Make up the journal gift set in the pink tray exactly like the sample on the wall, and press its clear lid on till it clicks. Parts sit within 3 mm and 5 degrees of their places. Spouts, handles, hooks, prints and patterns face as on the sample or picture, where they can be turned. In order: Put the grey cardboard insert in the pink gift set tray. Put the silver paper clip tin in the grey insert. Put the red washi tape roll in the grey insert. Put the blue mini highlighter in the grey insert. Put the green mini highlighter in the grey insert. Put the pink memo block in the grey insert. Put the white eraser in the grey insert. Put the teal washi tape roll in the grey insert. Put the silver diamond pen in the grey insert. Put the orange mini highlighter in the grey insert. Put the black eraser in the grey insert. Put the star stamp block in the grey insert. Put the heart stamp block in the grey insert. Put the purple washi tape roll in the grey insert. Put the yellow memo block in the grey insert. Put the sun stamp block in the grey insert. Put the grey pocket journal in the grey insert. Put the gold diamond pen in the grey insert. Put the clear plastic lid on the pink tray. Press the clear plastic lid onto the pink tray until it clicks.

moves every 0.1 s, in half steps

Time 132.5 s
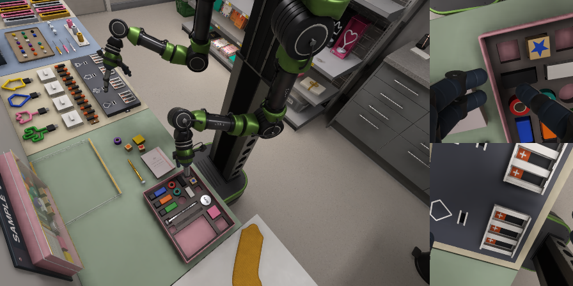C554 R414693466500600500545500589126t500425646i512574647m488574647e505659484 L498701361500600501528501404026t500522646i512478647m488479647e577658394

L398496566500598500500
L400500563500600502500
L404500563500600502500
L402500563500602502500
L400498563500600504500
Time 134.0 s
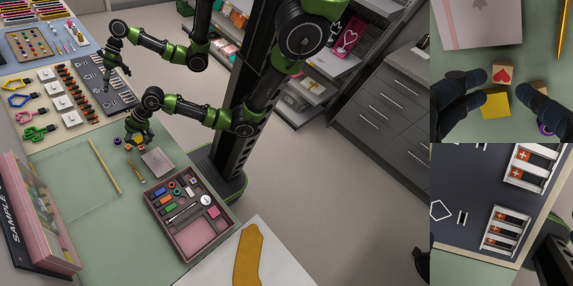C554 R414693466500600500545500589126t500425646i512574647m488574647e505659484 L454705390501600500414501449026t500522646i512478647m488479647e554658392

hold
hold
L502512498500502500500t500504500i500497500m500496500
L502524498500506500500
L502536498
L502540498500506502500
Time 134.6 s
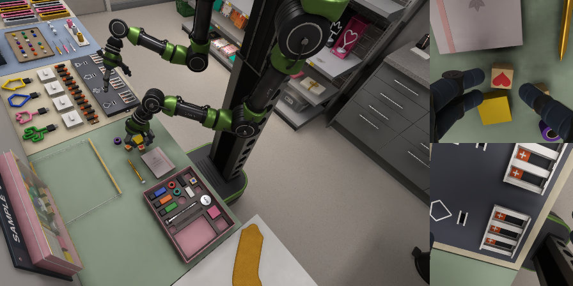C554 R414693466500600500545500589126t500425646i512574647m488574647e505659484 L453708390500600500413500451033t500526646i512476647m488476647e555658392

L504536498i500499500
L504530500
hold
L502508500
hold
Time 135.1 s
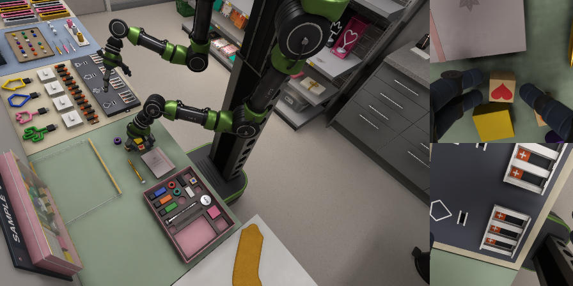C554 R414693466500600500545500589126t500425646i512574647m488574647e505659484 L454713390500600500412500452034t500526646i512475647m488475647e556658392

hold
hold
Lt500495500i500505500m500506500
hold
Lt500495500i500506500m500506500
Lt500495500i500506500m500506500
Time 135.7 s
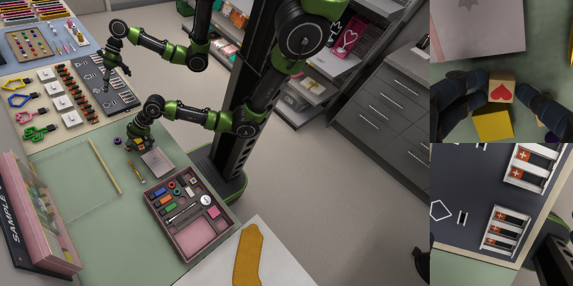C554 R414693466500600500545500589126t500425646i512574647m488574647e505659484 L454713390500600500412500452024t500522646i512480647m488480647e556658392

Lt500495500i500506500m500506500
Lt500499500i500501500m500501500
Lt500496498i500503498m500503498
Lt500493497i500505498m500506498
Lt500490496i500507497m500507497
Lt500491497
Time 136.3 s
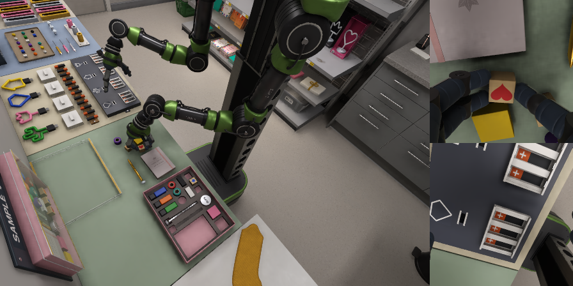C554 R414693466500600500545500589126t500425646i512574647m488574647e505659484 L454713390500600500412500452020t500519645i512482647m488483647e556658392

L502486500i500507498m500508498
L502464500
L517440491500490498500
L539424474502472496500
L573432452504446494500
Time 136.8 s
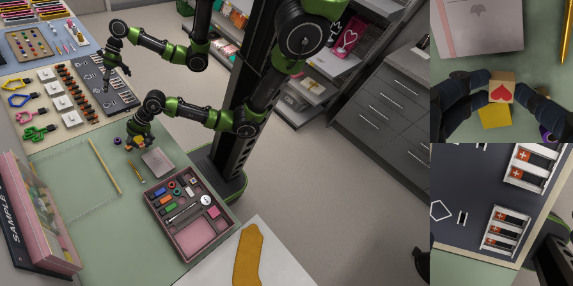C554 R413693466500600500545500589126t500425646i512574647m488574647e505659484 L455706388500600500415500448019t500519645i512482647m488483647e556659392

L602456434506424494500
L620480423506408492500
L625494419508398492500
L621498421510394495500
L618500422510394495500
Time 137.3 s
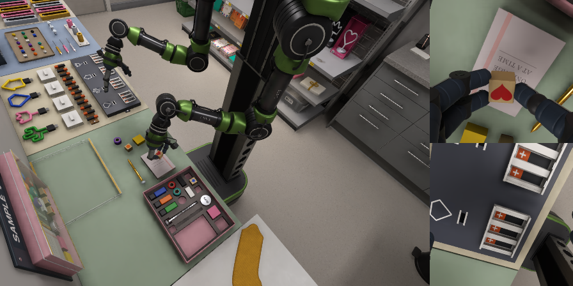C554 R414693466500600500545500589126t500425646i512574647m488574647e505659484 L477700373502600507460508409019t500519645i512482647m488483647e568659392

L616500422510394497500
L618500422510394497500
L623500421510396499500
L629500419510400501500
L624502423508412502500
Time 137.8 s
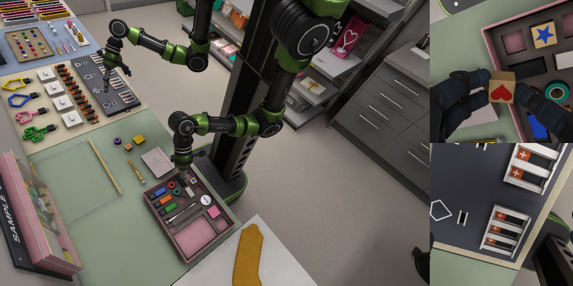C554 R414693466500600500545500589126t500425646i512574647m488574647e505659484 L500700357494599515531516406019t500519645i512482647m488483647e577658396

L612504430506428502500
L591508445504450500500
L566512460502472500500
L541512474
hold
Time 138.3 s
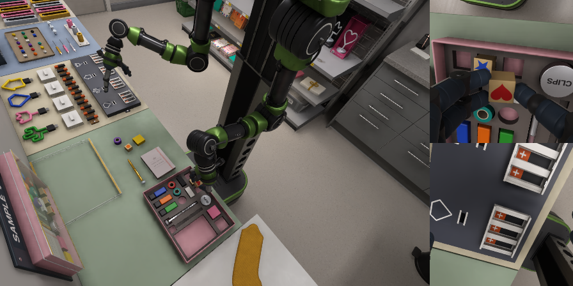C554 R414693466500600500545500589126t500425646i512574647m488574647e505659484 L517702346488598516560520423019t500519645i512482647m488483647e580657404

L510504495498498498500
hold
hold
hold
L502516502502500502500
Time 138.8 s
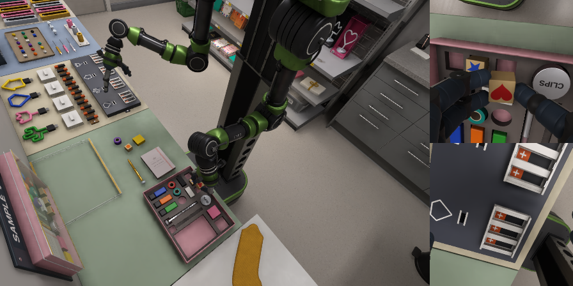C554 R414693466500600500545500589126t500425646i512574647m488574647e505659484 L518702345488598515561519423019t500519645i512482647m488483647e580657404

L502530504502502502500
L502540504
L502540504502502502500
L502534502
L502528502
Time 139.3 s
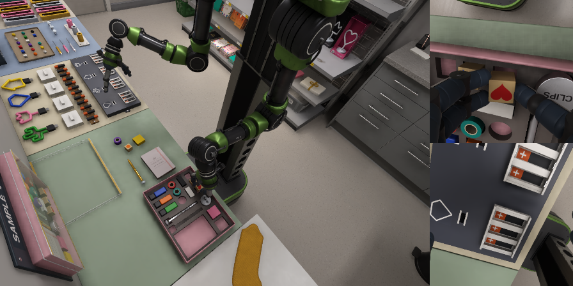C554 R414693466500600500545500589126t500425646i512574647m488574647e505659484 L518709346488598516560521423019t500519645i512482647m488483647e581657405

L502518500
L502510500
Lt500493498m500508497
hold
hold
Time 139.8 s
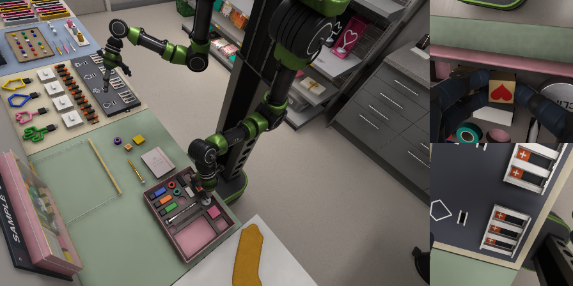C554 R414693466500600500545500589126t500425646i512574647m488574647e505659484 L518712346487598516560521423019t500519645i512482647m488483647e581657405

Lt500496499i500504499m500504499
Lt500499500i500500501m500500501
Lt500502500i500498500m500498500
Lt500503500i500498500m500498500
Lt500503500i500498499m500498499
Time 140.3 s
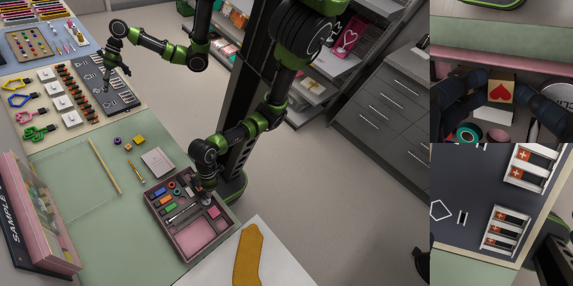C554 R414693466500600500545500589126t500425646i512574647m488574647e505659484 L518712346487598516560521423022t500520645i512480647m488481648e581657405

hold
hold
Lt500503500
L502488500
L502468500t500503501
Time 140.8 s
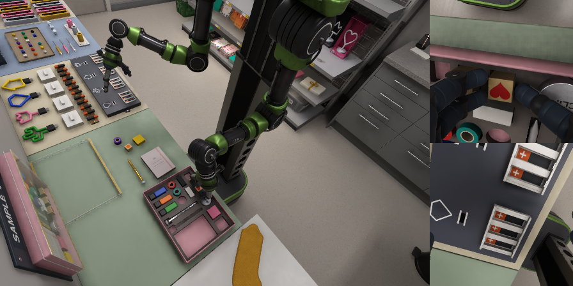C554 R414693466500600500545500589126t500425646i512574647m488574647e505659484 L518712346487598516560521423025t500521644i512479646m488479647e581657405

L485448509496490506500t500501501m500498500
L456438528487474515500t500499501m500499500
L427446548480454529500t500499500
L404462561480440543500
L394478566487428551500
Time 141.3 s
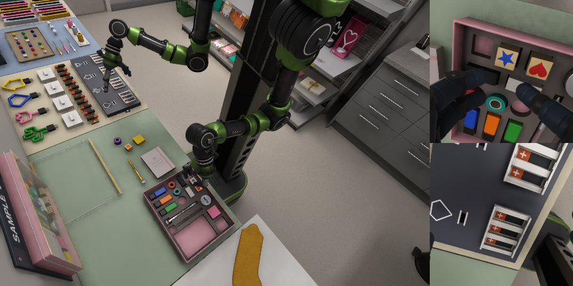C554 R414693466500600500545500589126t500425646i512574647m488574647e505659484 L508702351473596504572523434027t500523645i512478647m488478647e585656403

L388486568499422556500
L386488568513416553500
L386488566529416548500
L386490566542414538500
L386492564552414529500
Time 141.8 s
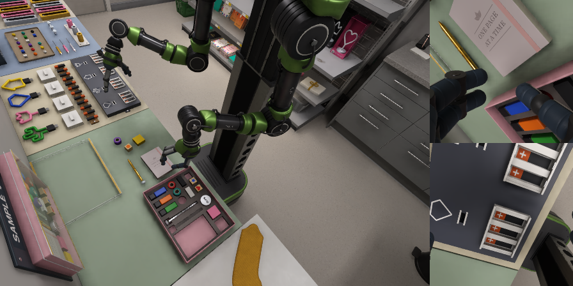C554 R414693466500600500545500589126t500425646i512574647m488574647e505659484 L485699365445582487583553484027t500523645i512478647m488478647e583657396

L386496564559416519500
L384498564563416512500
L382502564568418504500
L378504565568418498500
L376506565565418486500
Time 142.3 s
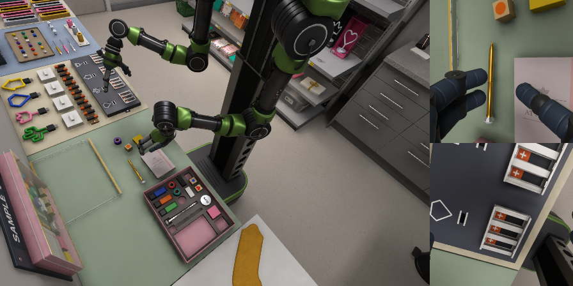C554 R414693466500600500545500589126t500425646i512574647m488574647e505659484 L461699378446583488567551554027t500523645i512478647m488478647e562659391

L372508567562420471500
L372510565553424455500
L376512561541432440500
L389514554530442434500
L405516549519454439500
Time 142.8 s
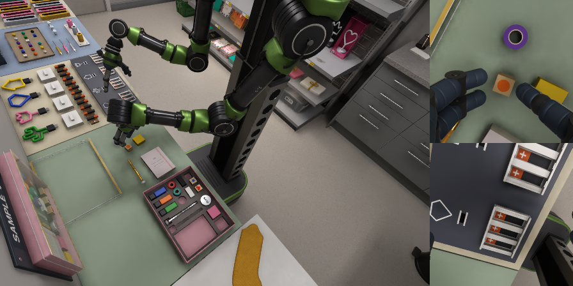C554 R414693466500600500545500589126t500425646i512574647m488574647e505659484 L436702391480598497537510593027t500523645i512478647m488478647e527651387

L428520538511466455500
L450522529
L473518517
hold
L500504502
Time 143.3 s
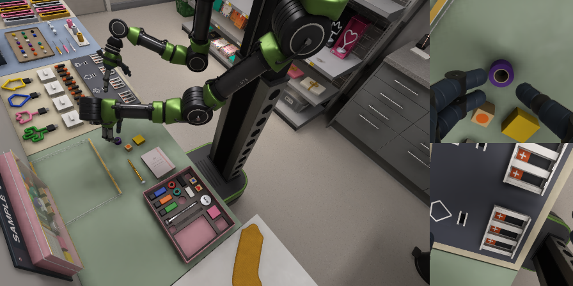C554 R413693466500600500545500589126t500425646i512574647m488574647e506659484 L426706397501600500523500597027t500523645i512478647m488478647e508640387

hold
L502500500500500500500
hold
hold
L504518500t500504500i500496500m500496500
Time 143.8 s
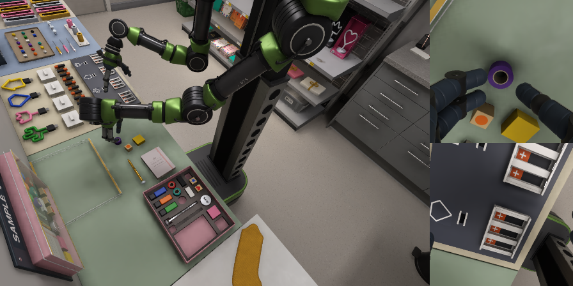C554 R413693466500600500545500589126t500425646i512574647m488574647e505659484 L426707397500600500523500597027t500523645i512478647m488478647e508639387

L506536502t500505500i500495500
L506546502m500496500
L504542500
L502528500
hold
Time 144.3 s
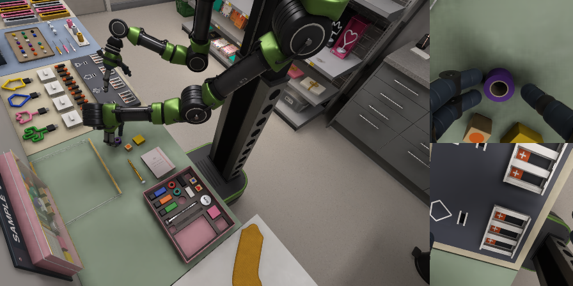C554 R413693466500600500545500589126t500425646i512574647m488574647e505659484 L426714398501600500523500597036t500527645i512474647m488474647e506638387

hold
L504500500
hold
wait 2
Lt500496500i500504500m500505500
Lt500495500i500505500m500506500
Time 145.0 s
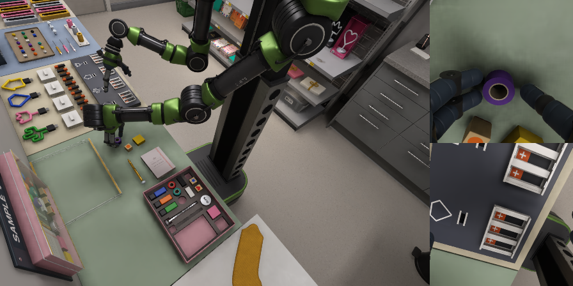C554 R413693466500600500545500589126t500425646i512574647m488574647e505659484 L427715398500600500523500597033t500526645i512475647m488476647e506638387

Li500505500m500506500
Lt500495500i500505500m500506500
Lt500495500i500505500m500506500
Lt500495500i500505500m500506499
Lt500501500i500502500m500501499
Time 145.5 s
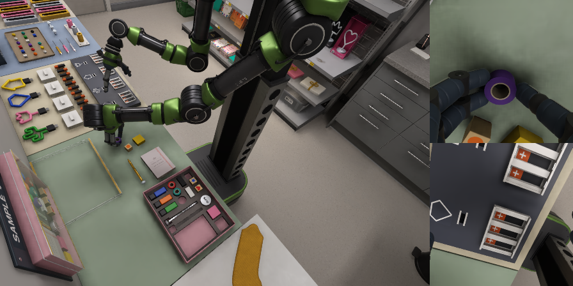C554 R414693466500600500545500589126t500425646i512574647m488574647e505659484 L427715398500600500523500597023t500521646i512481647m488482647e506638387

Lt500496498i500502499m500504498
Lt500493497i500504498m500506498
Lt500490497i500506498m500508498
L502494498
L502476498
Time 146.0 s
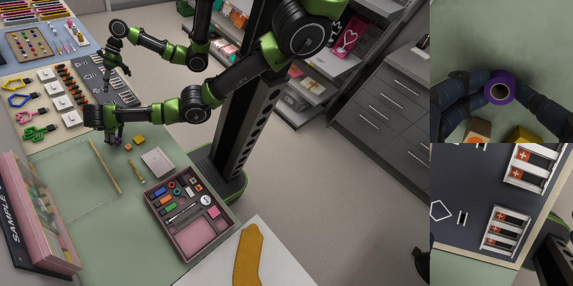C554 R413693466500600500545500589126t500425646i512574647m488574647e505659484 L426715398500600500523500597021t500520645i512481646m488482647e506638387

L506454496500498500500
L525434481500488500500
L550428461500472500500
L584446433500454500500
L611468412500438500500
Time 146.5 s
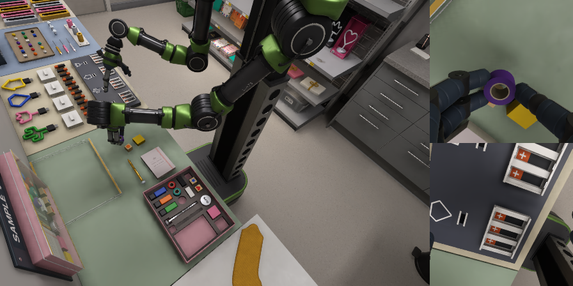C554 R413693466500600500545500589126t500425646i512574647m488574647e505659484 L434703391500600500507500600021t500520645i512481646m488482647e516645386

L628488399500424500500
L634496395500414500500
L634500395500406500500
L634500395500402500500
L632500395500400500500
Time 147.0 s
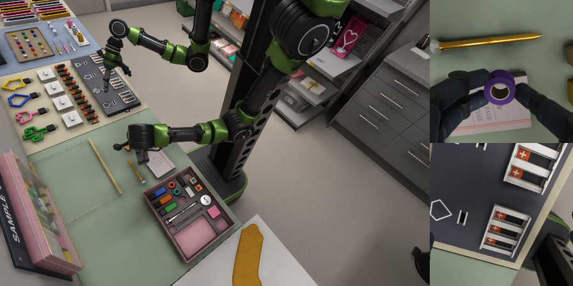C554 R414693466500600500545500589126t500425646i512574647m488574647e505659484 L460703369500600501448499585021t500520645i512481646m488482647e547657385

L632500395500400500500
L632500395500402498500
L632500395498406498500
L628500397498416498500
L622500403498426498500
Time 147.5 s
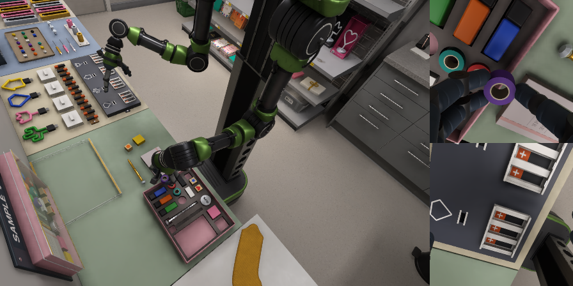C554 R414693466500600500545500589126t500425646i512574647m488574647e505659484 L486703347500600501406499535021t500520645i512481646m488482647e568659394

L609504414498442500500
L592506427498458500500
L569512446498476498500
L546512463498488498500
L525510479
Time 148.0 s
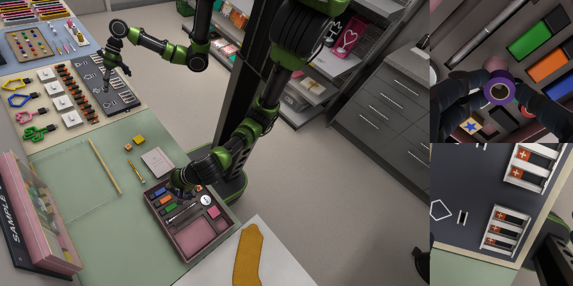C554 R414693466500600500545500589126t500425646i512574647m488574647e505659484 L501704334499600501401499512021t500520645i512481646m488482647e571658400

L513506491
hold
hold
hold
L502512502498500498500
L502524504498500496500
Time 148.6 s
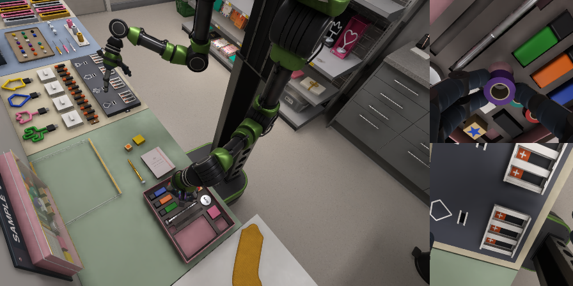C554 R414693466500600500545500589126t500425646i512574647m488574647e505659484 L502705333500600500401500512021t500520645i512481646m488482647e571658400

L502532504
L502532502
L502528502
L502524500
L502516502
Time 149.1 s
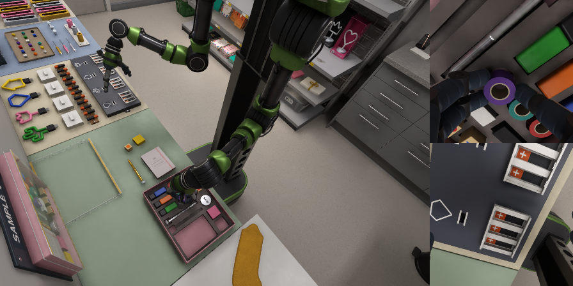C554 R414693466500600500545500589126t500425646i512574647m488574647e505659484 L502711334502600500401502512021t500520645i512481646m488482647e571658400

hold
hold
hold
Lt500494498i500505498m500507498
Lt500498499i500502499m500502499
Lt500501500i500499500m500499500
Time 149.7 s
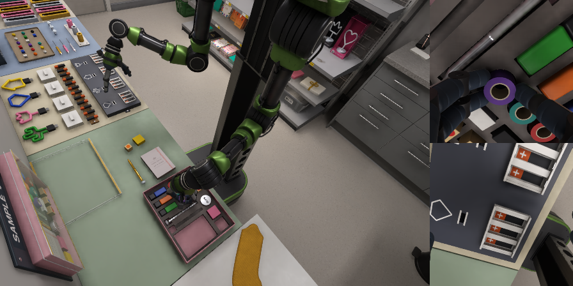C554 R414693466500600500545500589126t500425646i512574647m488574647e505659484 L502713334502600500401502512021t500520645i512481646m488482647e572658400

Lt500502500i500498500m500498500
Lt500503500i500497500m500497500
Lt500502500
L502496500t500501500m500497500
L502476500i500499500
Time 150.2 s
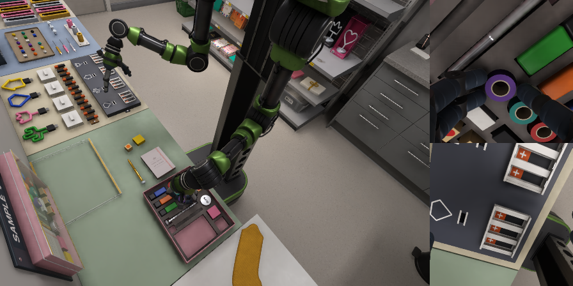C554 R414693466500600500545500589126t500425646i512574647m488574647e505659484 L502712334502600500401502512028t500523645i512478646m488478647e572658400

L498456504500502500500
L478438527500506500500
L457436556500514500500
L429452586500522500500m500500499
L412474609500530500500
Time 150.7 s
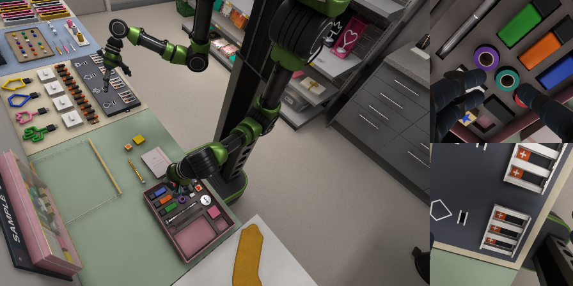C554 R414693466500600500545500589126t500425646i512574647m488574647e505659484 L496702341502600499402502518029t500523645i512478646m488477647e572658399

L401490623502534502500
L397496628502538502500
L395500630502542502500
L395500630502544502500
L394500632502544502500
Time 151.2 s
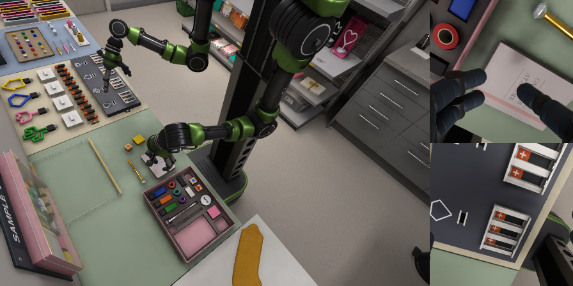C554 R414693466500600500545500589126t500425646i512574647m488574647e505659484 L476701366502600499410502543029t500523645i512478646m488477646e569659394

L395500630502542502500
L395502628502538502500
L399504623504534502500
L412512609504526502500
L427518592502520502500
